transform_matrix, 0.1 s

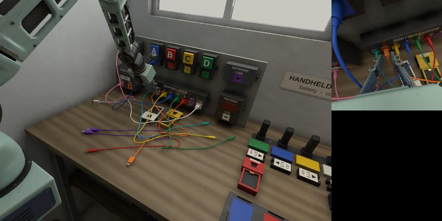R 714 97 894, 63 1 -78, 2 -100 0, 27. Base. Camera -11 -394 1307, 75 42 -52, 53 -84 8
matrix: 0.777 0.021 0.629 0.714 0.018 -1.000 0.012 0.097 0.630 0.001 -0.777 0.894; gripper: 0.027
base: 0.000 0.000 0.000

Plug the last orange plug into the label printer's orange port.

matrix: 0.777 0.020 0.629 0.682 0.017 -1.000 0.012 0.096 0.629 0.001 -0.778 0.923
